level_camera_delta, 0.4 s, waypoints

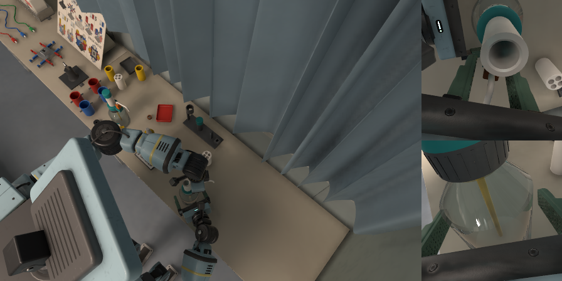R -88 1221 316, -39 33 86, 91 1 41, 110. L -45 1092 318, 0 100 -1, -14 0 99, 38. Base. Camera 1282, 1 91 42, 100 -1 0

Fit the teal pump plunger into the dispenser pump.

R533476427497499499500 L496411501504510503520
